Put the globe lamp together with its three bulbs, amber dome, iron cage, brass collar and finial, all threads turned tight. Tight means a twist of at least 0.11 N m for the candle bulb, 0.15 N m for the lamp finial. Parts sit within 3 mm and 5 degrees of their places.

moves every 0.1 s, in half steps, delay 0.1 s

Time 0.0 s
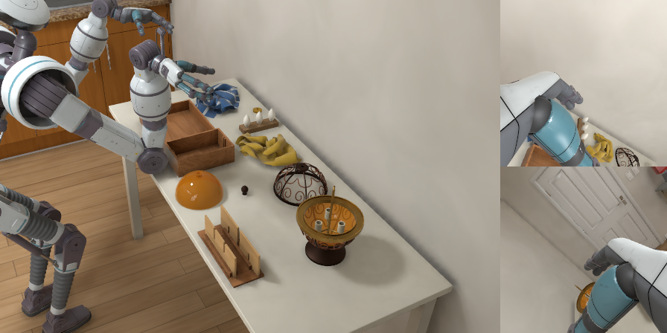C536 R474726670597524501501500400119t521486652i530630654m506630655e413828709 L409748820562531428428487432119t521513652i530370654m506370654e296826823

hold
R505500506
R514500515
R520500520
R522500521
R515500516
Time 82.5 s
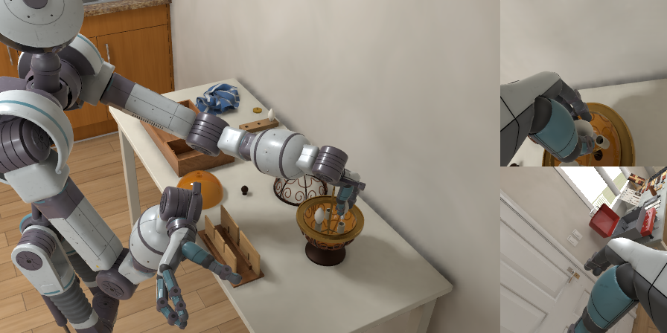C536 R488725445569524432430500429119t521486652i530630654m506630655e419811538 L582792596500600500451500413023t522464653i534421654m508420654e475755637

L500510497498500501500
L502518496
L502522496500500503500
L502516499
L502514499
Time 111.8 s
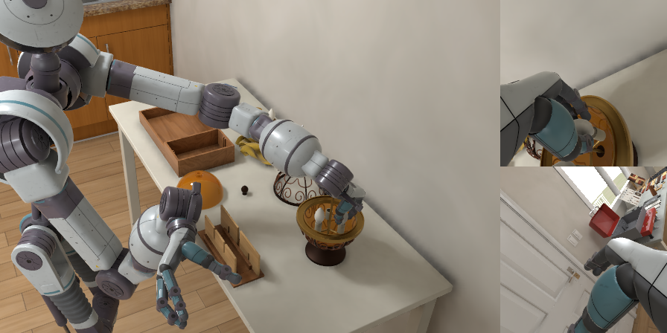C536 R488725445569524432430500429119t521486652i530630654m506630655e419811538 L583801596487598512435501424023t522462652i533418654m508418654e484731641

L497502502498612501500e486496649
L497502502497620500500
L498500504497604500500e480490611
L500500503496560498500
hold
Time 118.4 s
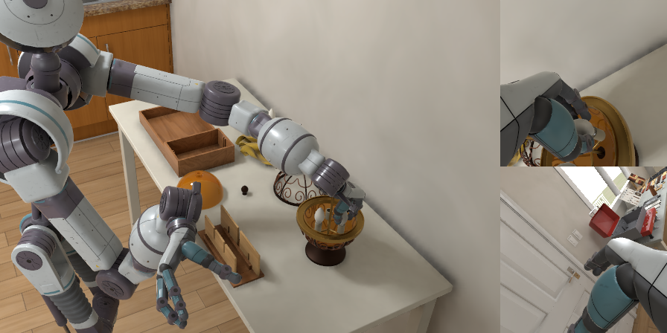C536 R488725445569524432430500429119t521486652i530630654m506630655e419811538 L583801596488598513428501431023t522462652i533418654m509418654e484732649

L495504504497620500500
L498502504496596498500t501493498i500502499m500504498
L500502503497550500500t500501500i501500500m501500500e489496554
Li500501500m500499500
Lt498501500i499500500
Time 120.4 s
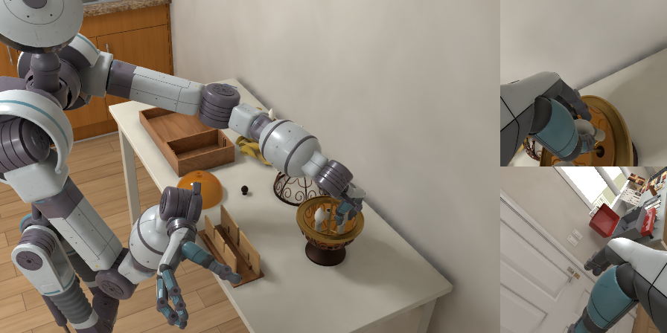C536 R488725445569524432430500429119t521486652i530630654m506630655e419811538 L583801596488598513429501430022t524462652i534419655m508419654e484732644

L495504504497620500500t497487496e483494652
L496502505497616500500t496487496m501507497
L498496504497578500500
L501498504497534500500t492488497
hold
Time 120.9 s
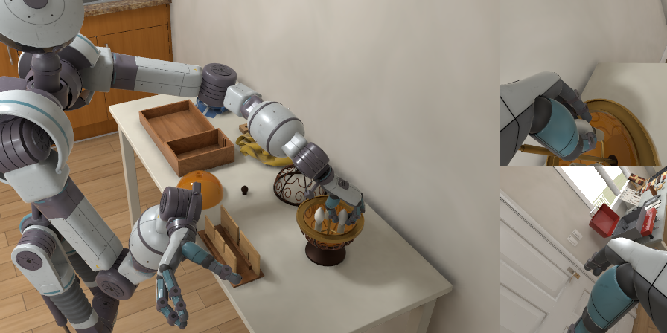C536 R488726445569524432430500429119t521486652i530630654m506630655e419811538 L582802596502598519401500512020t528460652i534421654m508419654e480731676

Lt491488496
Lt494491497i499505498m500506498
Lt497496499i500502499m500502499
Lt501500500i500499500m500499500
Lt500501500
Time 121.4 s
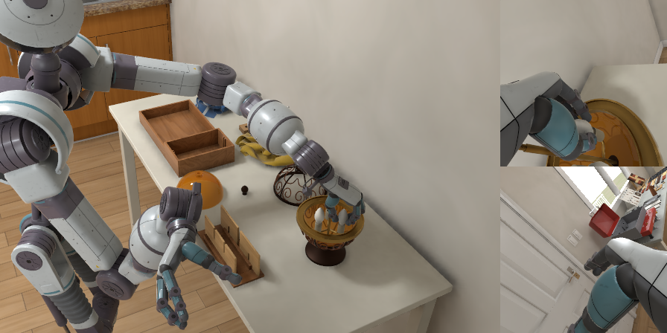C536 R488726445569524432430500429119t521486652i530630654m506630655e419811538 L582802596502598517401500515021t528461653i534420654m508419654e480731677

Li500499500m500499500
Lt499501500i500499500m500499500
Li500498500m500498500
Lt499501500
L500500500500496500500m500499500
L502498499500458500500t498500499m500501500e511496461
L503494498501412502500t493502500m501501500
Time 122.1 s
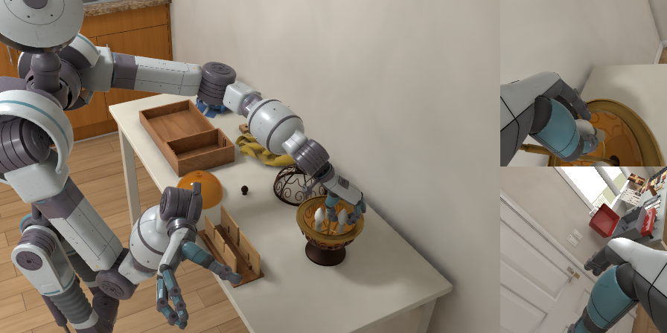C536 R488726445569524432430500429119t521486652i530630654m506630655e419811538 L582802596503598517401500514027t528464653i534417654m508416654e480731677

L505494494501384502500i500504500m501504500
L505498494501382502500t495502500m500504500e519504351
L501502494503420500500t499501500m500505500
Lt500497500i499500500m500501500
L495502504504522499500t501487497i499504498m500506497
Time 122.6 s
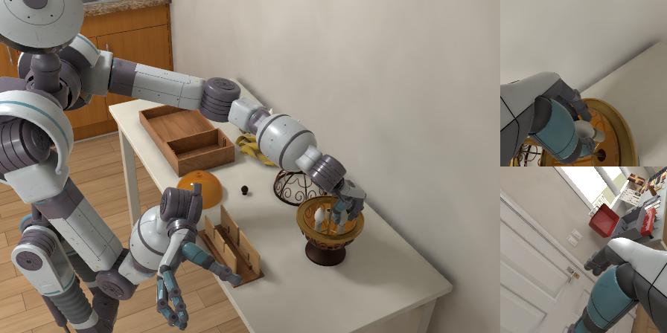C536 R488726444569525432430500429119t521486652i530630654m506630655e419811538 L583801596489599512422499437027t521467653i534420654m509418655e484732651

L494506505502560499500t502478494i499508497m499510495
L494506505502578499500t502478493i499510497m499511495e491498603
L496504505500582500500t499479494i499510497m500511496e488492603
L498502504500584500500t495481494i498511497
L500502503497580500500i498512497m500509497
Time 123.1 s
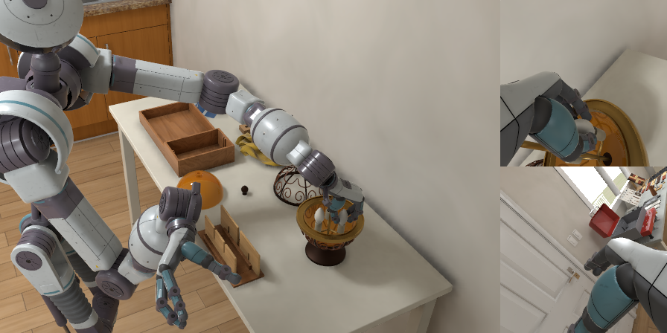C536 R487726445569524432430500429119t521486652i530630654m506630655e419811538 L582802596495598518405501470021t528461652i534419654m508420654e482731666

L500502503497554500500t490482494
L500502503497526500500t487482494
hold
Lt485483494i499510497m501508497
L501502504500502500500t493487496i499508497m501507497
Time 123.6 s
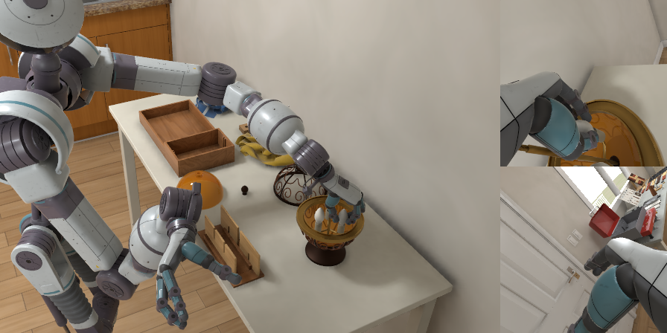C536 R488726445569524432430500429119t521486652i530630654m506630655e419811538 L582802596503598518401500515018t532460652i533421654m507421654e480731677

Lt495495499i500503499m500503499
Lt500501500i500499500m499500500
Lm500499500
Lt499501500i499499500
Li499499500m501499500
Lt499502500i499498500m500497500
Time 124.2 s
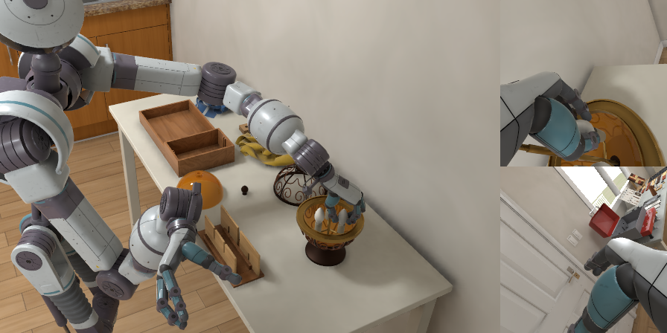C536 R488726445569524432430500429119t521486652i530630654m506630655e419811538 L583802596503598518401500515022t533462652i534419654m507420654e480731677

Li500498500
Lt499501500
hold
L500498500
L500482500e501484502
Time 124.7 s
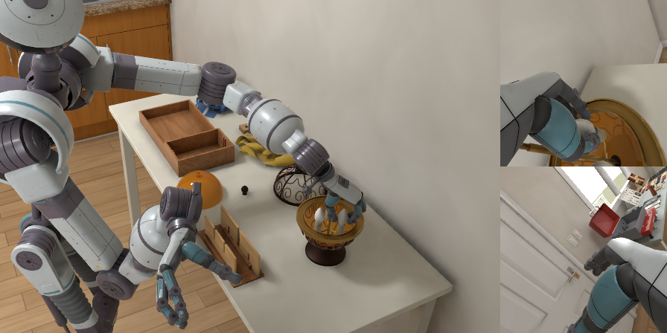C536 R488726445569524432430500429119t521486652i530630654m506630655e419811538 L583802597503598518401500516027t532464652i533417654m507417654e480731678

L500460500e504474505
L500428500500496500500i500501500e506462508
L497412500498494501500t497501500i500501500e508458507
L498392501498490501500t494503500i500499500m501499500e508450507
L499382506496486501500t492505501i500497501m501498501e506444505
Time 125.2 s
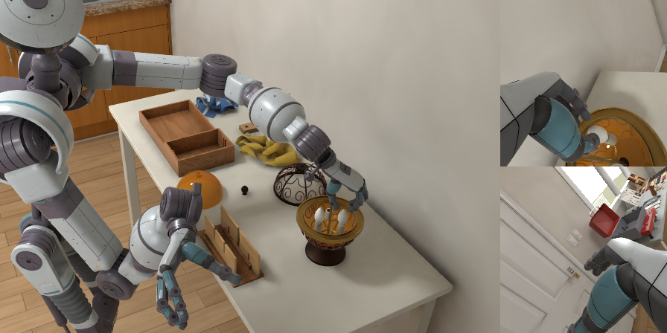C536 R488726445569524432430500429119t521486652i530630654m506630655e419811538 L582787597503599517401500513027t531464652i533417654m507417654e481725679

L494406525497486502500t493507501i500495501m501495501e500456520
L490430546498486501500i500496500e494468538
L483466576498484501500t497504500e482486559
L478494596496482501500e470500576
L476516610496480501500i500499500m501499500e462510582
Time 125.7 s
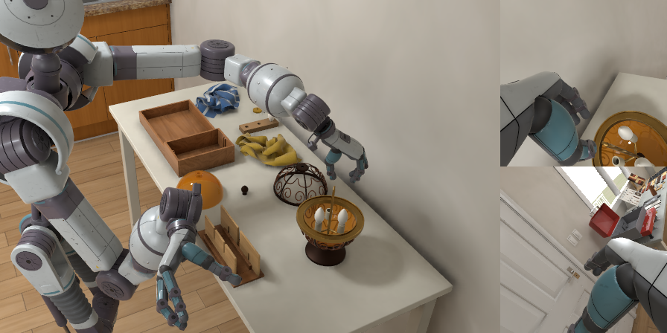C536 R488726445569524432430500429119t521486652i530630654m506630655e419811538 L580768608500599514400500499039t522472653i533412654m508412655e480715687

L473526612496478501500e460514582
L473528612494474499500e457514579
L474528611493472501500e455516575
L474528611493470501500e454514571
L474528614494468499500e453514567
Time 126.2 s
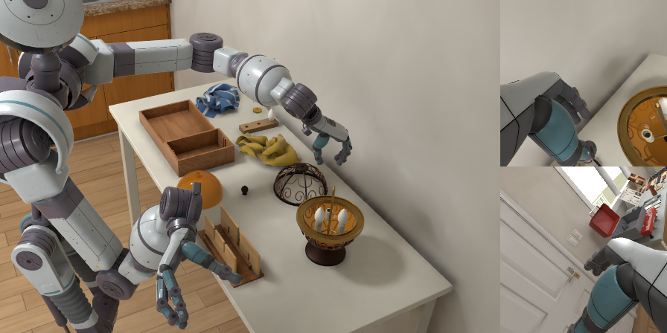C536 R488726445569524432430500428119t521486652i530630654m506630655e419811538 L573774636499600508403500477040t522472653i533412654m509411655e469718708

L471530613494466499500e450514563
L474526614493464498500e450512559
L473528612493462498500e450512556
L473530612492460496500e450512554
L472530610492460496500e449512549
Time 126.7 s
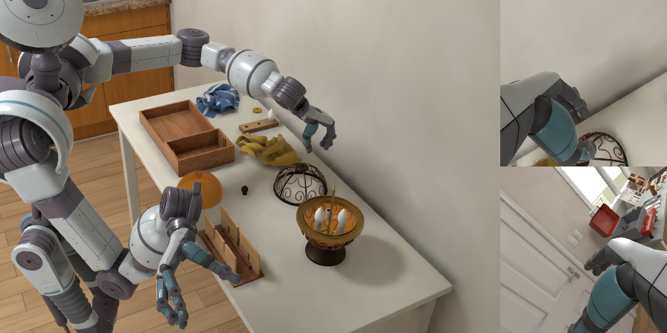C536 R488725445569524432430500428119t521486652i530630654m506630655e419811538 L566781662499600502413500451040t522472653i533412654m509411655e456722724

L473528612494458495500e451510545
L473526612494458495500e453508541
L470532612495458494500e454510538
L472526610495458494500e454506535
L472528610495458494500e456506531
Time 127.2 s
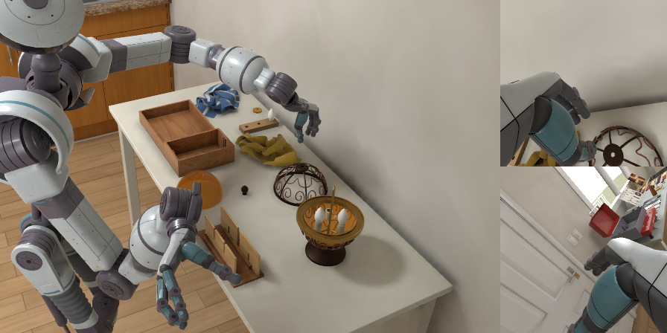C536 R488726445569524432430500428119t521486652i530630654m506630655e419811538 L558789694506600496440500420040t522472653i533412654m509411655e443724736

L472530610497458492500e458506530
L470530612497460492500e459506529
L472528610497462492500e460504526
L470528609498464494500e463504524
L470528609499464493500e466502521
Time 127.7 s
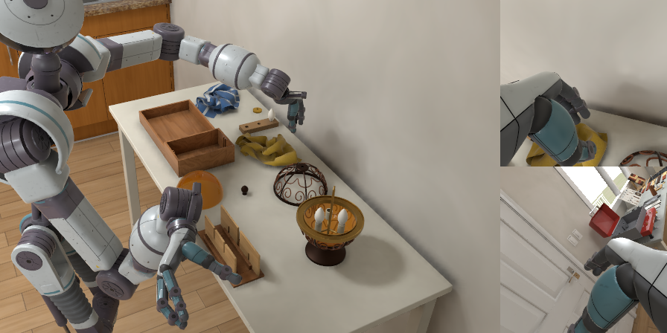C536 R488725445569524432430500429119t521486652i530630654m506630655e419811538 L550796722515599495472499404040t522472653i533412654m509411655e431726744

L470532609499466493500e466502518
L473528609499470493500e468502517
L473526609501472494500e469500516
L470534609502474496500e473504514
L473526609501476494500e473500514
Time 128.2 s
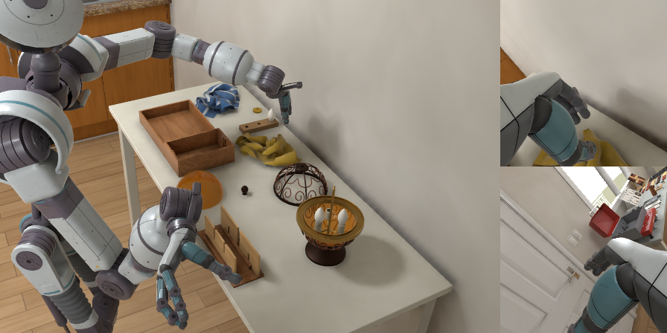C536 R488726445569524432430500429119t521486652i530630654m506630655e419811538 L543803748520598499497499400040t522472653i533412654m509411655e422726749

L473526609501478494500e474500512
L470532609502480496500e477502510
L472530610502482496500e482502509
L473526609502484496500
L473534602502486496500
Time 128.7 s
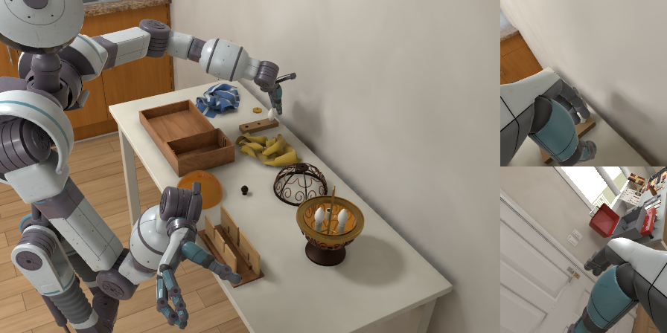C536 R488725445569524432430500429119t521486652i530630654m506630655e419811538 L536811780525597504518500402040t522472653i533412654m509411655e417726752

L477536594502486496500
L483536566500490497500
L491536535502494499500
L497524512
hold
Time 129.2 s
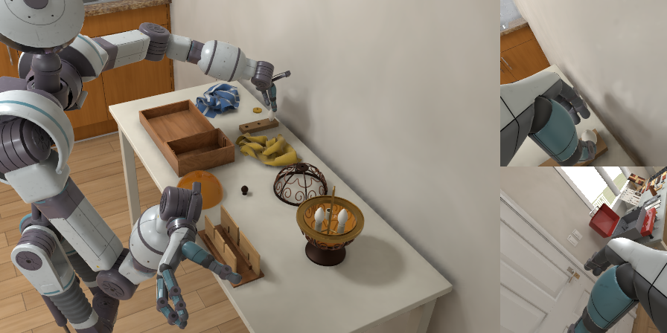C536 R488725445569524432430500429119t521486652i530630654m506630655e420811538 L531820797526596507526500403040t522472653i533412655m509411655e416730752

L500500500
hold
L500502500
L500514503
L500528503
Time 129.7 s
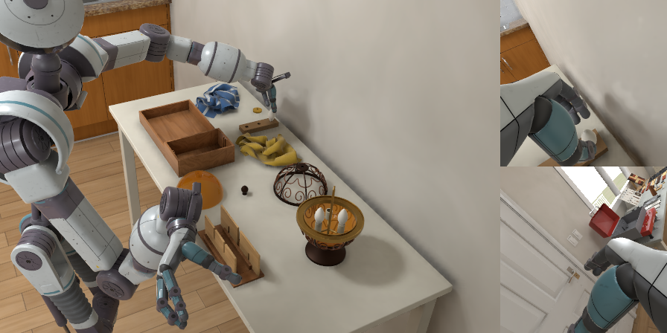C536 R488726445569524432430500429119t521486652i530630654m506630655e420811538 L531820798526596507526500403040t522472653i533412655m509411655e416730752

L500542503
L500548503t500499500i500501500m500502500e511514489
L498542501
L502528499t500495500i500502500m500503499
L499516498t500498500i500502500m500502500
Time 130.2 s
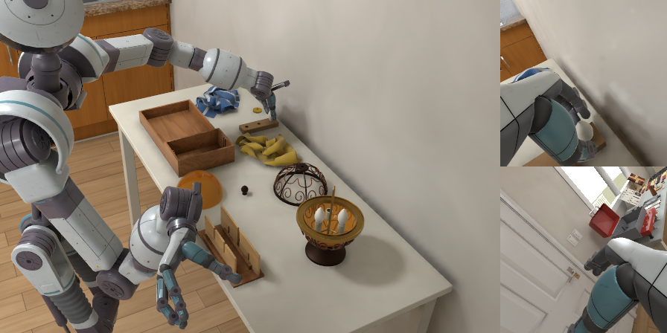C536 R488725445569524432430500429119t521486652i530630654m506630655e419811538 L531830798526596507526500403038t522472653i533412654m509413655e419734749

Lt500497500m500502500
Lt500501500m499500500
Lm500501500
Lt500497500i500504500m500505500
Lt500493500i500508500
Lt500490500i500510500m500505500
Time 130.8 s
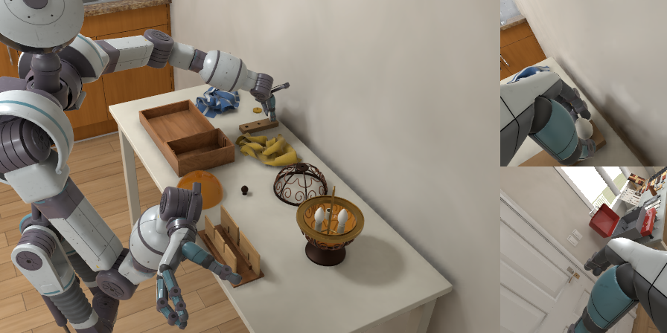C536 R488726445569524432430500429119t521486652i530630654m506630655e419811538 L531832798526596507526500403031t522468653i533416655m509417655e419735749

Lt499497500i500505500m500505500
Lt500500499i500501500m500501500
Lt501495498i499502498m500503498
Lt501489497i499504498m500504498
Lt501491499i500503499m500503499
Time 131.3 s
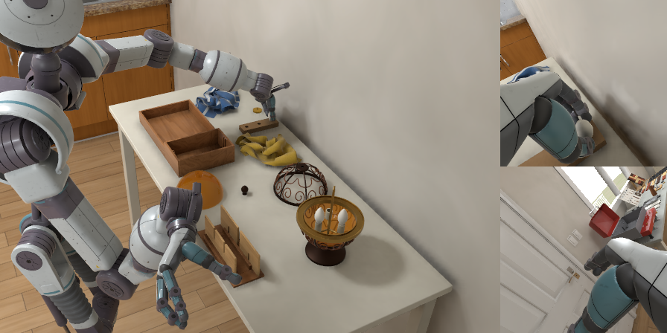C536 R488726445569524432430500429119t521486652i530630654m506630655e419811538 L531832798526596507526500403025t521466653i533420654m509420654e419735749

hold
Lt501493499
Li499504499
Lm500504498
L500498500
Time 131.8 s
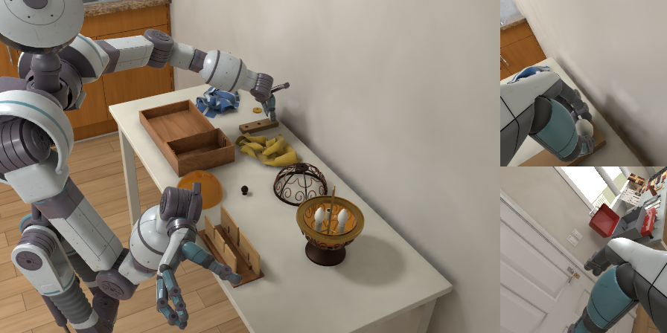C536 R488726445569524432430500429119t521486652i530630654m506630655e419811538 L531832798526596507526500403024t522464653i534420655m509420655e419735749

L500484500
L500468497
L504448482500502500500
L507436464
L514436436500504500500
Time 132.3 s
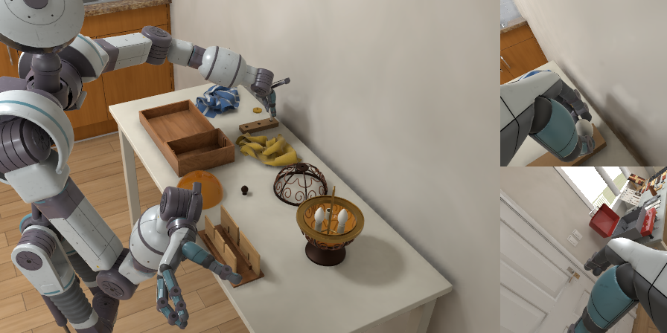C536 R488726445569524432430500429119t521486652i530630654m506630655e419811538 L531824796526596507525500403024t522465653i534420654m509420654e417732750

L519444417500506500500t501491498i499505499e498478507
L521460400498508501500t501490497m499505498e508482501
L524470393498508501500t501489497i499506499
L526480389498508501500
L527484388500508500500
